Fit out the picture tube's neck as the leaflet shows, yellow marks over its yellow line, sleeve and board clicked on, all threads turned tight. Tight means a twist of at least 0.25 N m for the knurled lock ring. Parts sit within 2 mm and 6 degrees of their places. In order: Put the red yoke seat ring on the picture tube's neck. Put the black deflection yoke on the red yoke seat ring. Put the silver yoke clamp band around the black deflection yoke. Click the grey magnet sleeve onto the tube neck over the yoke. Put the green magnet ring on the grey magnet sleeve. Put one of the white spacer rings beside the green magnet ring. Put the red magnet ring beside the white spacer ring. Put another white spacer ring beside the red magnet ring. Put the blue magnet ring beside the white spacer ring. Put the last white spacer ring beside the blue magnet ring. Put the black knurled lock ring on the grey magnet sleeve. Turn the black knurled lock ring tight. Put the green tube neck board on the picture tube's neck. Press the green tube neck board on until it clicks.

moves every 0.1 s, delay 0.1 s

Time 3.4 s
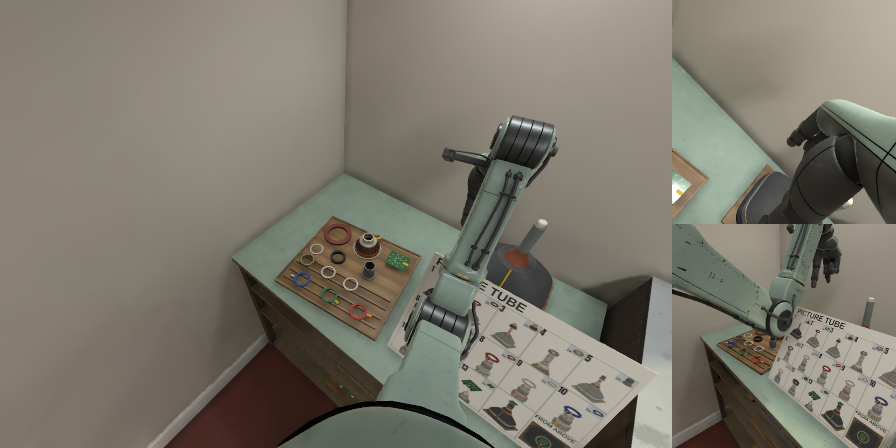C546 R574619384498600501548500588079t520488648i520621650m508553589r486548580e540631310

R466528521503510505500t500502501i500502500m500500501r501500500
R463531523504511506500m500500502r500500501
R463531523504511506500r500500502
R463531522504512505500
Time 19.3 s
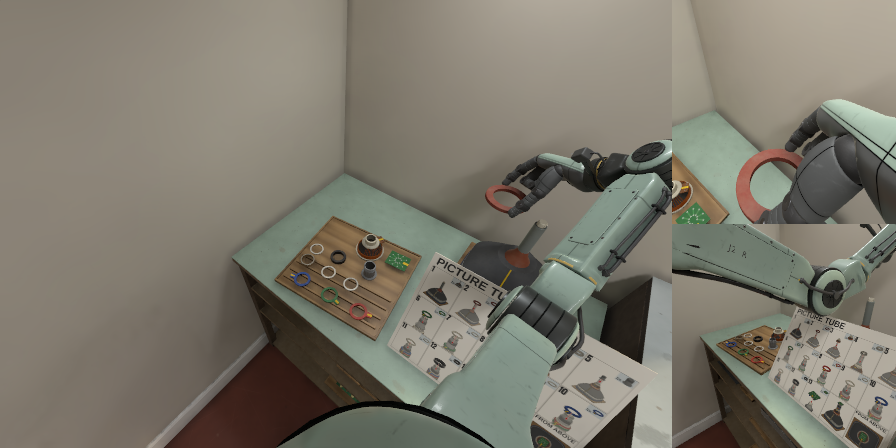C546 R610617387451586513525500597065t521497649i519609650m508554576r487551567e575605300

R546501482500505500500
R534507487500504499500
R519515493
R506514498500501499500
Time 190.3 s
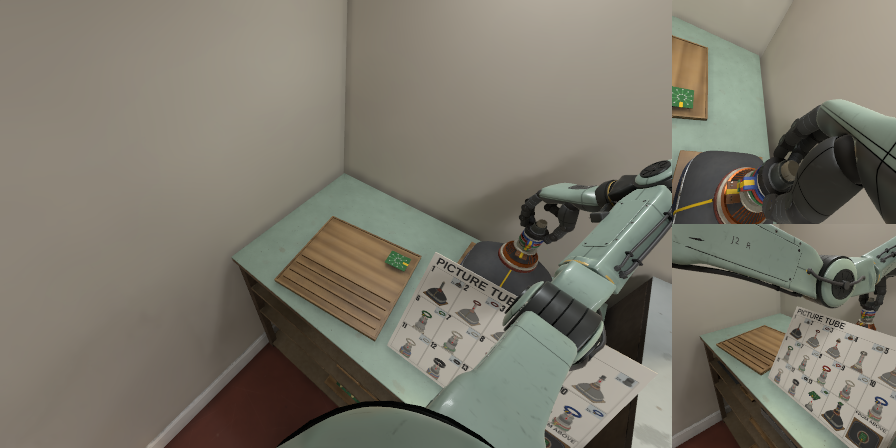C546 R625637379500600500474500597044t519524649i531587650m508588650r487549574e574607300

R500500501500525500500r500500497
R500500500500531500500r500501497
R500500500500535500500
R500500500500538500500t503519496r500501497
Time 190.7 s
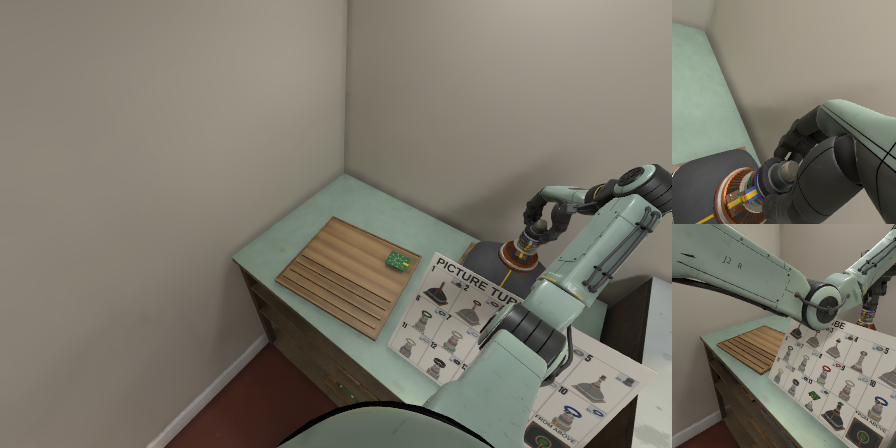C546 R625637379500600501519499598044t519524649i531587650m508587650r487549571e567619298

R499500500499539500500
R500500501499540500500
R500500501499541500500r500501498
R499500500499542500500
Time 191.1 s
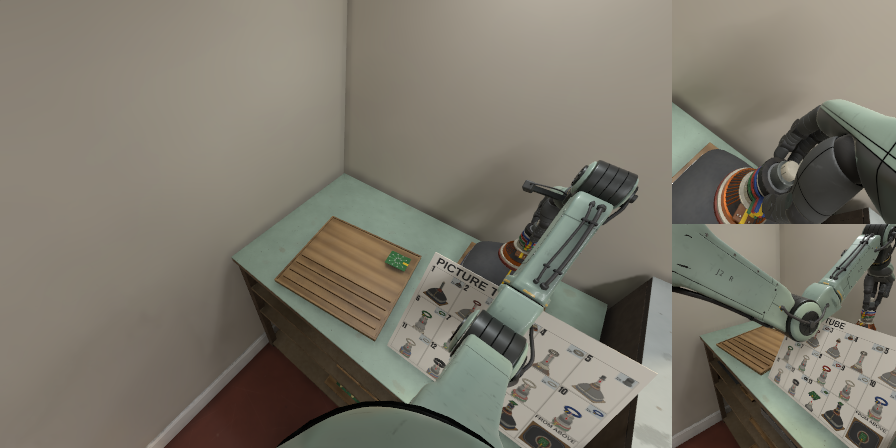C546 R625637379499600501572500570044t519524649i531587650m508587650r487550568e558626302

R499500501499542500500
R500500501499542500500
R500500500499542500500
R499500501498541500500
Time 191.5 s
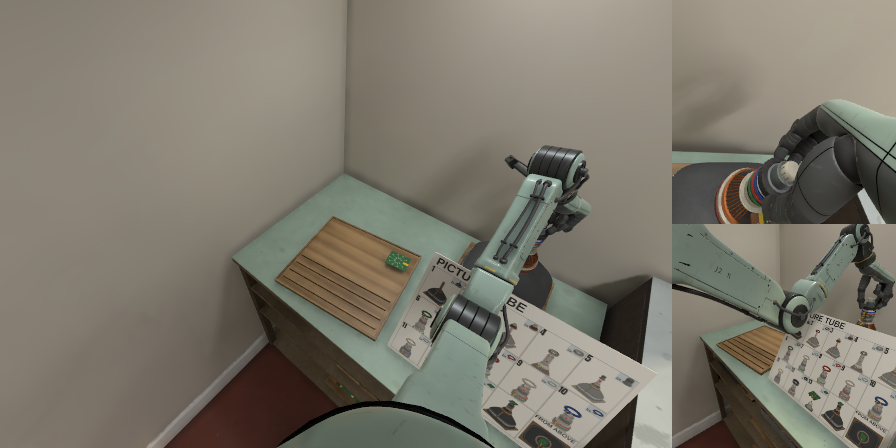C546 R625637379499600502599501513044t519524649i531587650m508587650r487551567e552622310

R500499501498538500500
R500499500498534500500
R499499500499530500500
R499499500499527501500
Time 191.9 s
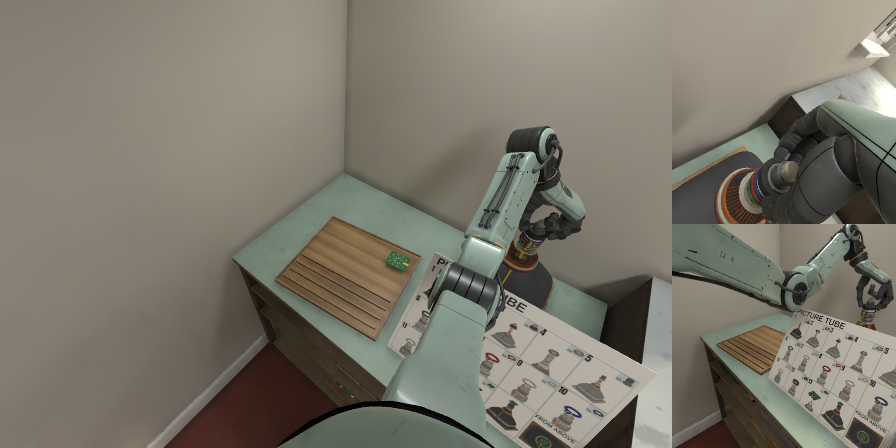C546 R625637379500600501592500461044t519523649i531586650m508587650r487551567e551610319

R499499500499518501500
hold
hold
hold
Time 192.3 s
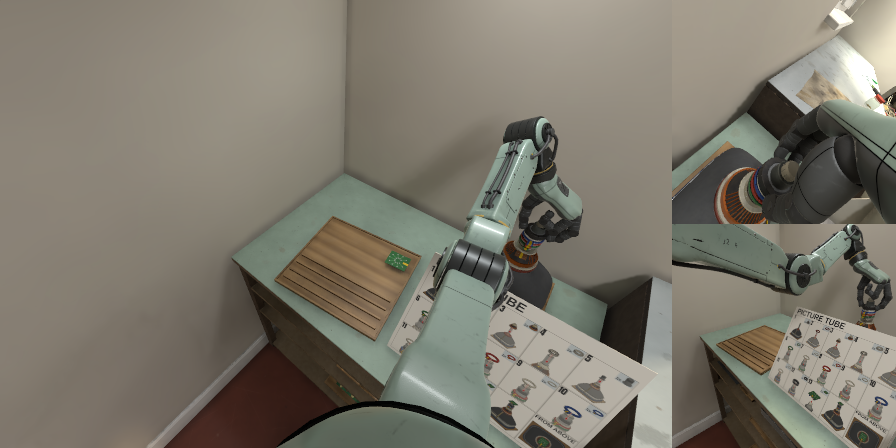C546 R625637379500600500585500447044t519524649i531587650m508587650r487551567e552603322

hold
R500500500500499500500t501511499i499494499m500495499
R500500500500498500500t500501500i500499500m500499500
R500500500501496500500t500499500i500501500m500501500
R500500500500492500500i500501500
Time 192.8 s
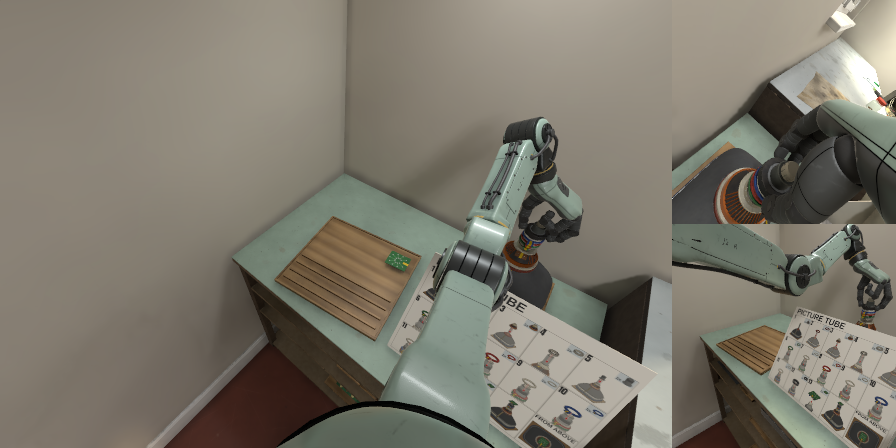C546 R625637379500600500586500450047t519522649i531588650m508588650r487551567e552605321

R500500500500483500500i500501500m500501500
R500500501500473500500t500499500i500501500m500501500
R499501500500469500500t500498500i500503500m500503500
R499500499501466500500i500502500
